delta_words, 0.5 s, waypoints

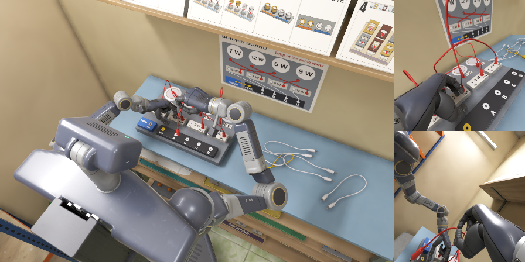R -141 882 685, -59 74 32, -65 -67 35, 0, tips 18 38 107, 19 51 108, 7 45 63, -10 43 56, -22 42 51. L -223 1109 797, 37 89 -25, -75 13 -65, 26, tips 15 -26 124, 24 -67 125, 7 -68 126, -10 -41 66, -21 -39 60. Base. Camera 1202, -8 83 55, 100 9 0

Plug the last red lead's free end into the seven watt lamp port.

R left 68 down 31 away 48 open 1t501508495i502492494m500500500r500500500l501499501 L left 104 up 28 near 7 tipnear 5 ccw 11 tipleft 1t500500500i500500500m500500500l500500500 B500500500
